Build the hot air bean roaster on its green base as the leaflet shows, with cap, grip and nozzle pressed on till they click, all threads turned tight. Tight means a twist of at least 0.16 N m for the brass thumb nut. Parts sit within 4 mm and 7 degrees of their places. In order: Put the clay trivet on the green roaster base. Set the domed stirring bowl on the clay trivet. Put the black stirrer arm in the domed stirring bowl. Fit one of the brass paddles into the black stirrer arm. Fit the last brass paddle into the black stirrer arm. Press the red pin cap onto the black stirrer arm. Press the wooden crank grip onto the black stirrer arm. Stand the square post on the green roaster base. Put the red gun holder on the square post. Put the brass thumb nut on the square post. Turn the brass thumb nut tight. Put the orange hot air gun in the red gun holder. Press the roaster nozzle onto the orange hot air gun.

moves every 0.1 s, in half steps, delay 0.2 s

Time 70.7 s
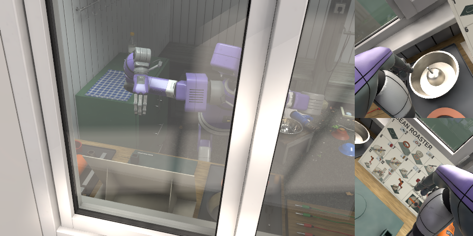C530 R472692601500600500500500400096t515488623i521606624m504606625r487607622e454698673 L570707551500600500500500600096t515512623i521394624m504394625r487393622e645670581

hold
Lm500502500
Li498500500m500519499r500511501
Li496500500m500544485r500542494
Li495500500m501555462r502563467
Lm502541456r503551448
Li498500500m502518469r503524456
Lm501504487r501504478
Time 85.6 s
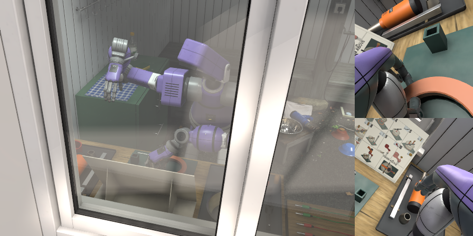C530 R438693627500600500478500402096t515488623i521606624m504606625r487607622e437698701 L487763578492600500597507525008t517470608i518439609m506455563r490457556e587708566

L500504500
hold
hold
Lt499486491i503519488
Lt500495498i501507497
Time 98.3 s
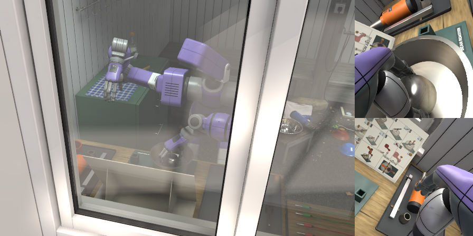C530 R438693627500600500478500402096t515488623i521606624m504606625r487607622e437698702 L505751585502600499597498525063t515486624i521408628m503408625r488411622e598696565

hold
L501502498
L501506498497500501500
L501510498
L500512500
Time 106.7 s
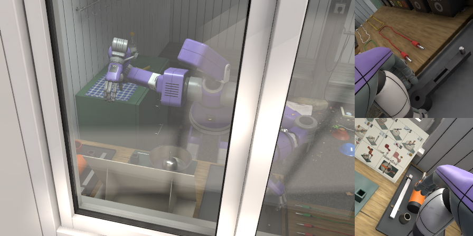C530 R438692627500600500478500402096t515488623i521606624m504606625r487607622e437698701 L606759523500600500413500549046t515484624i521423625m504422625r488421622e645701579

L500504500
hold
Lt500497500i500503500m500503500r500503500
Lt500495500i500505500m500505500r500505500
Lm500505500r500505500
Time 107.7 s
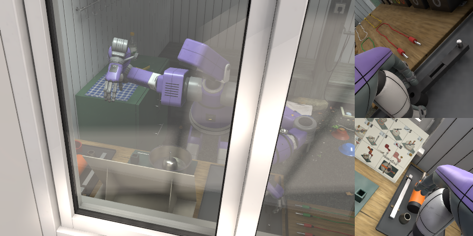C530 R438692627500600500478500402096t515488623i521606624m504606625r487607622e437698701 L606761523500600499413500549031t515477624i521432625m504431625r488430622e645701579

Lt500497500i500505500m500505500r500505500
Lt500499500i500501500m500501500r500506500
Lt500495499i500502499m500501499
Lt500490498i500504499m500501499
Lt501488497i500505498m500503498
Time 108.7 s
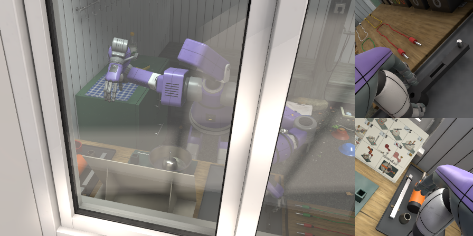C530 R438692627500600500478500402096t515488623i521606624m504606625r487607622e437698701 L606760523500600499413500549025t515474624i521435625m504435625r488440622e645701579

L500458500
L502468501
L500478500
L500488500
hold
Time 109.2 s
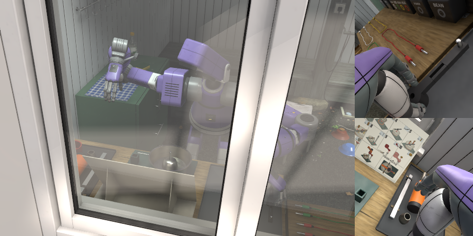C530 R438692627500600500478500402096t515488623i521606624m504606625r487607622e437698701 L606751523500600499413500549025t515475624i521435625m504435626r488441622e645698580

hold
hold
L492498505500506500500
L485494509500512500500
L474490514500522500500
L465486520501532498500
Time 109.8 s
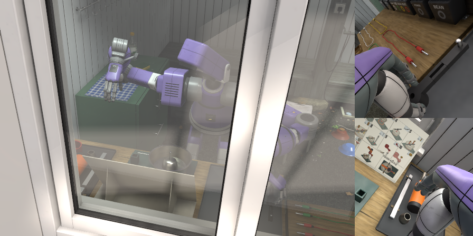C530 R438692627500600500478500402096t515488623i521606624m504606625r487607622e437698701 L605750524500600499414500552025t515475624i521435625m504435626r488441622e646697580

L460484524501536498500e508488505
L458484525500538500500e508488505
Re502498501 L458484525500538500500e502488504
L455482526500538500500
L455484526500538500500
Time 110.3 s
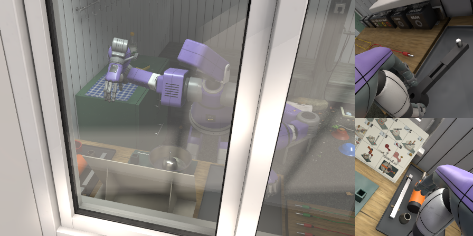C530 R438693627500600500478500402096t515488623i521606624m504606625r487607622e436699701 L597746529501600500431501573025t515475624i521435625m504435626r488441622e647695581

L455486526500540500500
L457484527500540500500
L457484527502538501500
L457484527502538501500
L455484526500540500500
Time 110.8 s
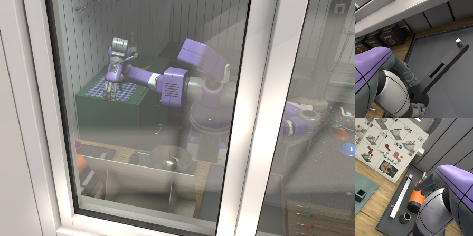C530 R438693627500600500478500402096t515488623i521606624m504606625r487607622e437698701 L583742536501600499465501594025t515475624i521435625m504435626r488441622e647693581

L455486526500540500500e500486500
L457486527500538500500
L457486527500538500500
L457486527500538500500
L455486526500540500500
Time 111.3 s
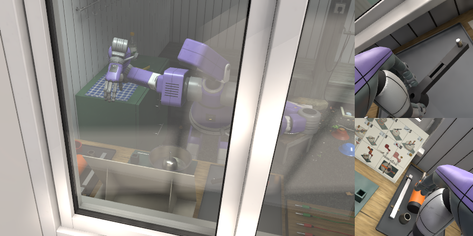C530 R438692627500600500478500402096t515488623i521606624m504606625r487607622e437698702 L572738544501600499501501600025t515475624i521435625m504435626r488441622e646691581

L455486526500540500500
L455488526502538501500
L457488527502538501500
L457488527500538500500e488490492
L454488527500540500500e485488490
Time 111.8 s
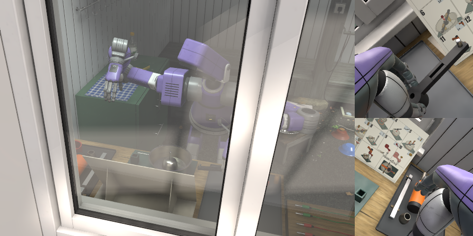C530 R438692627500600500478500402096t515488623i521606624m504606625r487607622e437698702 L559734551501600499536501593025t515475624i521435625m504435626r488441622e644690579

L455488526500540500500
L455488526500540500500
L457490527500538500500
L457490527500538500500
L454490527500540500500
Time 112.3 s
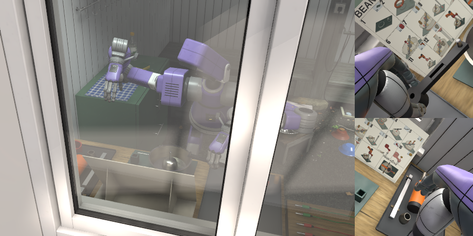C530 R438692627500600500478500402096t515488623i521606624m504606625r487607622e437698702 L548731558501600498567501574025t515475624i521435625m504435626r488441622e639688576

L454490527500540500500
L455492526500538500500
L455492526500538500500t500489497i500506499m501504498e469494485
L455492526500538500500e467492486
L454492527500538500500
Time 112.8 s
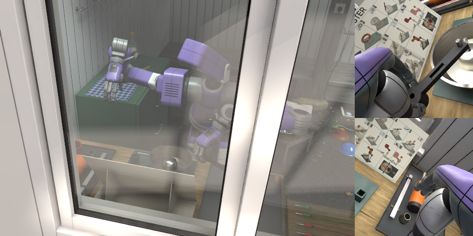C530 R438692627500600500478500402096t515488623i521606624m504606625r487607622e437698702 L536729564501600497588501548025t515475624i521435625m504435626r488441622e633688573

L455494528502538501500
L455496528502540501500
L454498527500540500500
L454498527500538500500
L454500527500538500500
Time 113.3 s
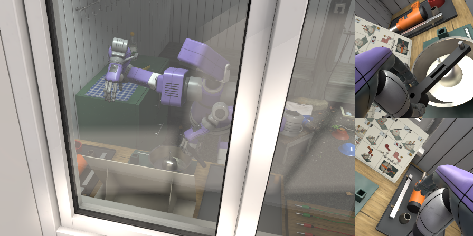C530 R438692627500600500478500402096t515488623i521606624m504606625r487607622e437698702 L523727572500600498599500510025t515474624i521435626m504435625r488441622e620688568

L455502526500538500500
L455504526500540500500
L457508527500538500500e445510493
L458514525500538500500e441512495
L461516523500534500500
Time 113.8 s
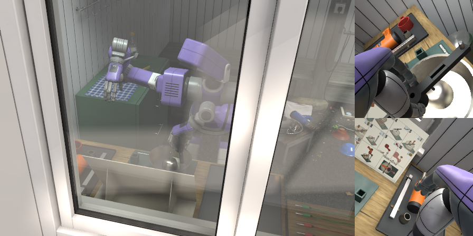C530 R438692627500600500478500402096t515488623i521606624m504606625r487607622e437698702 L512728579500600498597500478025t515474624i521435626m504435625r488441622e608691565

L473516516500526500500
L484510511500518500500
L492504505
hold
hold
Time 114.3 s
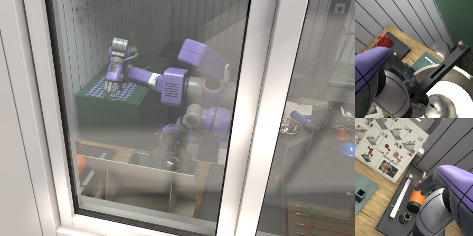C530 R438692627500600500478500402096t515488623i521606624m504606625r487607622e437698701 L503731584499600498587499451025t515474624i521435626m504435625r488441622e596695565

hold
L500502500
L501504498503498499500
L501506498506498502500
L501508498506496502500
L501510498504498500500t502490498i500507498m500505498
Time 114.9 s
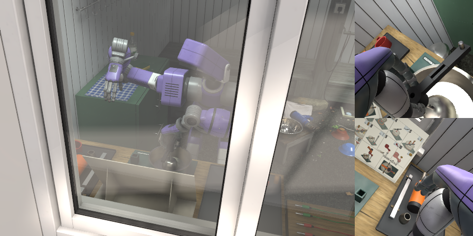C530 R438692627500600500478500402096t515488623i521606624m504606625r487607622e437698701 L503732584499600500588501452025t515474624i521435626m504435625r488441622e596696565

L501512498
L500512500
L500510500
L500506500
L500504500
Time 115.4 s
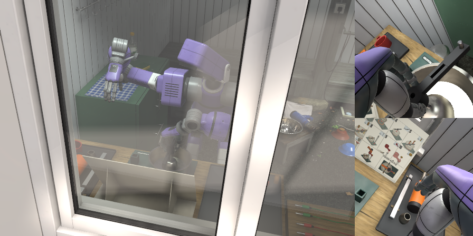C530 R438692627500600500478500402096t515488623i521606624m504606625r487607622e437698701 L503735584499600502588502453025t516475624i521435625m504435625r488441622e597698565

hold
hold
hold
L500504500
L500508500
L502516501
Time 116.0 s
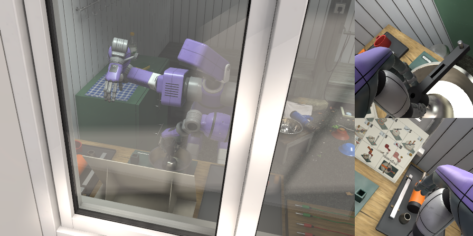C530 R438692627500600500478500402096t515488623i521606624m504606625r487607622e437698701 L503736584499600502588502453025t516475624i521435625m504435625r488441622e597699565

L502524501
L500528500
L500528500e504508500
L500524500
L500516500
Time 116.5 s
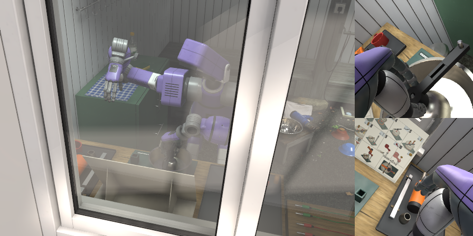C530 R438692627500600500478500402096t515488623i521606624m504606625r487607622e437698702 L503742584499600502588502453025t516475624i521435625m504435625r488441622e597702565

L500510500
L500506500
hold
hold
Lt500492498i499505498m500503499
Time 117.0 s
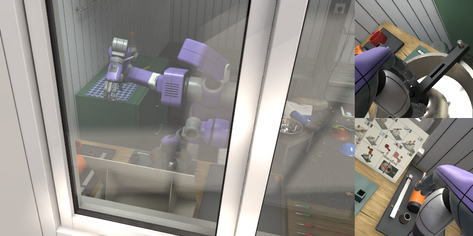C530 R438692627500600500478500402096t515488623i521606624m504606625r487607622e437698702 L503745584499600502588502453025t516475624i521435625m504435625r488441622e597703565

Lt500497500i500502500m500501500
Lt500501500i500499500m500499500r500499500
Lt500501500i500499500m500499500r500498500
L500502500t500502500i500498500m500498500r500497500
Lt500502500i500498500m500497500r500497500
Lt500506500i500493500m500493500r500493500
Lt500508500i500490500m500490500r500486500
Lt500505500r500489500
Lr500490500
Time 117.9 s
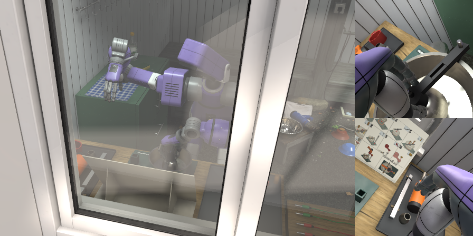C530 R438692627500600500478500402096t515488623i521606624m504606625r487607622e437698702 L503745584499600502588502453036t516480624i521429626m504429625r488435622e597703565

hold
hold
hold
L500492500
L500484500
L500466500
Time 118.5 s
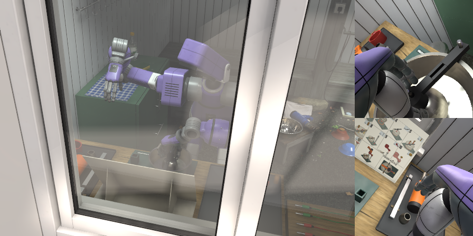C530 R438692627500600500478500402096t515488623i521606624m504606625r487607622e437698702 L503745584499600502588502453046t515484624i521423626m504423625r488422622e597703565

L500454500
L500454500
L500464500
L500482500
hold
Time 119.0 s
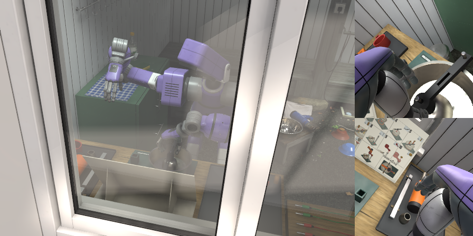C530 R438692627500600500478500402096t515488623i521606624m504606625r487607622e437698702 L503736584499600502588502453046t515484624i521423626m504423625r488422622e597699565

hold
L500500500
R500494500 L500494500
R500482500e490500482 L500482500e495510504
R501470503e487492475 L500468500e491510506
R500458500e487478475 L500458500e490498508
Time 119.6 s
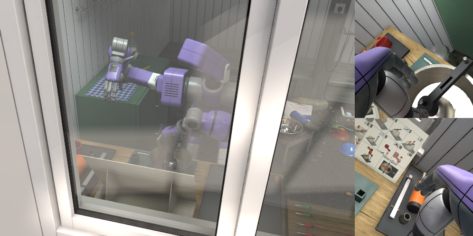C530 R438692628500600500478500402096t515488623i521606624m504606625r487607622e437698701 L503733584499600502588502453046t515484624i521423626m504423625r488422622e597697565

R500452500500500500500e487470472 L500452500e490488508
R500450500e489466476 L500450500e490480508
R500456500e493466486 L500458500498498499500e493478507
R500460500e497468491 L500460500e495476508
R502458501e495464492 L500458500e495472508
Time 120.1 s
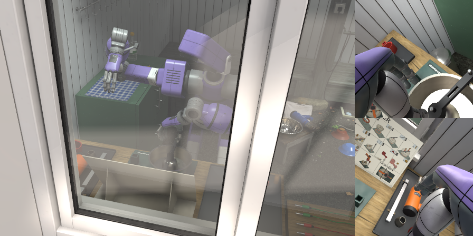C530 R438678628500600499479499402096t515488623i521606624m504606625r487607622e433690694 L503720584499600502589502454046t515484624i521423626m504423625r488422622e594695567

R502458501499500502500e497464493 L500458500e496470509
R500460500e498464496 L500458500e496468509
R499456502e499460497 L500454500e496466509
R499458502e498460499 L500460500e496468509
R500462500e498464499 L500464500e498470511
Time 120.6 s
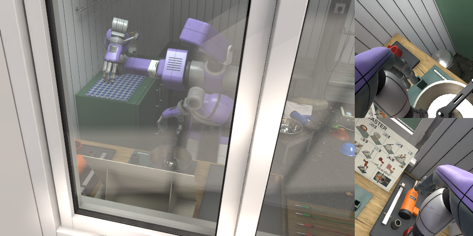C530 R438667628500600499478499402096t515488623i521606624m504606625r487607622e432680692 L503708584499600501589501454046t515484624i521423626m504423625r488422622e593687569

R500462500498500499500e500464500 L500462500e497468512
R500458500e500462500 L500458500499500502500e496466514
R500458500e499458502 L499458502e497464515
R500458500e501456503 L500460500e496464517
R500460500e501458503 L500462500e494466520
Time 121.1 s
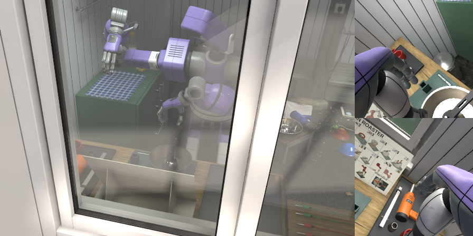C530 R438657628500600498478498402096t515488623i521606624m504606625r487607622e432672692 L503698584498600501589502454046t515484624i521423626m504423625r488422622e592680572

R501468498e501462506 L500468500501500498500e495470523
R499478497502500501500e503466509 L500478500e495474526
R499490497503500499500e502480504 L500492500503500499500e494492520
R499500497e499496497 L500504500e493508510
hold
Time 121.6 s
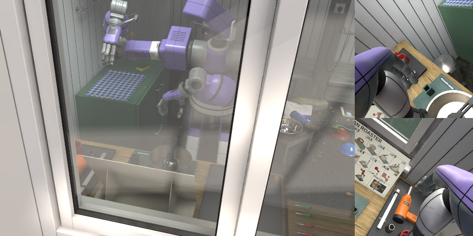C530 R438649628500600500478500402096t515488623i521606624m504606625r487607622e432660693 L503690584499600502589502454046t515484624i521423626m504423625r488422622e591671579

hold
hold
hold
L513502499500506500500t500495500i500506500m500505500r500505500
L530510498500512500500
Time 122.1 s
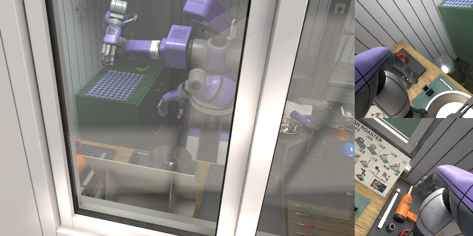C530 R438649628500600500478500402096t515488623i521606624m504606625r487607622e432661693 L503691584499600502589502454046t515484624i521423626m504423625r488422622e590672579

L553520496500520500500t499495500i500506500m500505500r500505500
L572530496500528500500t499496500i500504500m500505500r500505500
L585538498500534500500t500496500
L589540495498538499500t500496499i500504499m500502499
L589542495498538499500t501487497i499508498m500504499
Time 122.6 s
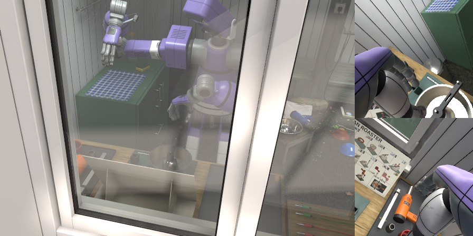C530 R438649627500600500478500402096t515488623i521606624m504606625r487607622e432661693 L518697583499600502577502436031t515477624i521431626m504430625r488430622e601678580

L589544495500538500500t500499500i500501500m500501500
L589546495500538500500t501494499i500503499m500502499
L591546495498538499500t500506502i500495501m500498501
L589546495498536499500
L589546495499538497500i500496501m500498501e556494513
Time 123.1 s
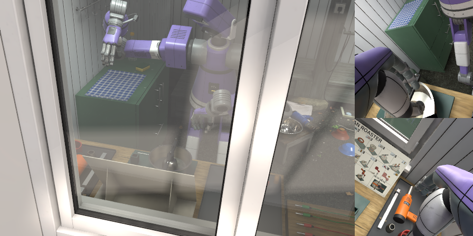C530 R438649628500600500478500402096t515488623i521606624m504606625r487607622e432661693 L542709582499600501550501414021t516470623i521435624m504433624r488431622e616684583

L590548496499538497500e558484509
L589546495500538500500e557478511
L588550497500538500500e553478513
L587546494498538499500e548472510
L586550496499538497500e543484514
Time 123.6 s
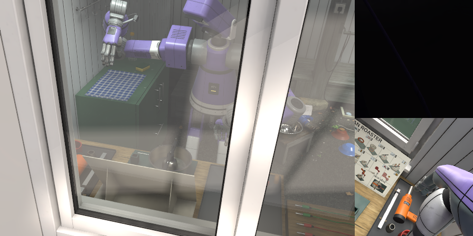C530 R438649628500600500478500402096t515488623i521606624m504606625r487607622e432661693 L566722581499600501518501402029t515475625i521431625m504431625r488431622e632680587

L586550496500538500500e540486516
L581548496500536500500e537484517
L574546496498532499500e532490516
L556536498498524499500
L536522499500516500500
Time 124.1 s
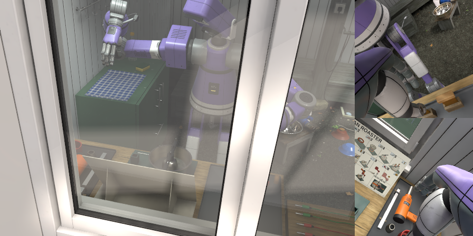C530 R438649628500600500478500402096t515488623i521606624m504606625r487607622e432661693 L586734580499600500487500401029t515475625i521431625m504431625r488431622e641677590

L516510498
hold
L500500500
hold
L500500500
L500506500498500499500
